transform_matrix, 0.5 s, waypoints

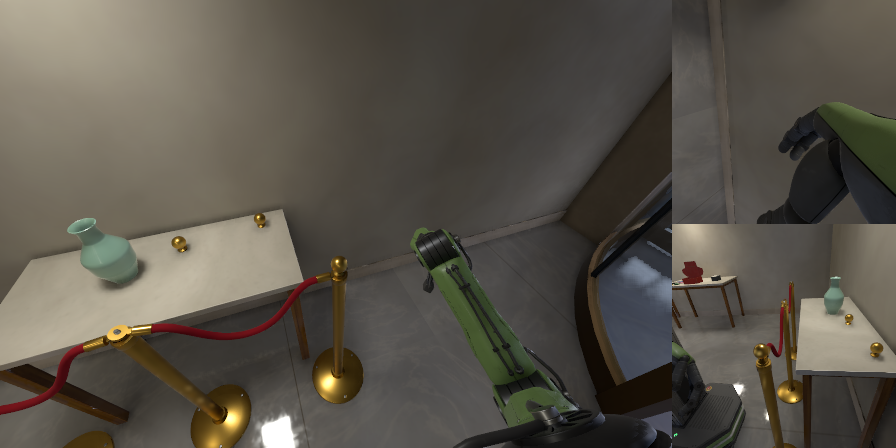R 512 -437 1010, 8 -82 -57, 92 29 -28, 68, tips 15 5 124, 24 88 125, 6 88 125, -10 40 66. Base. Camera 130 -24 1547, 71 -21 -67, -28 -96 0
matrix: -0.394 0.916 0.079 0.512 0.504 0.286 -0.815 -0.437 -0.769 -0.281 -0.574 1.010; gripper: 0.068; thumb: 0.015 0.005 0.124; index: 0.024 0.088 0.125; middle: 0.006 0.088 0.125; ring: -0.010 0.040 0.066
base: 0.000 0.000 0.000

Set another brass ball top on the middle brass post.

matrix: -0.393 0.916 0.078 0.513 0.506 0.287 -0.814 -0.436 -0.768 -0.280 -0.576 1.010; thumb: 0.015 0.004 0.124
base: 0.036 0.002 0.122
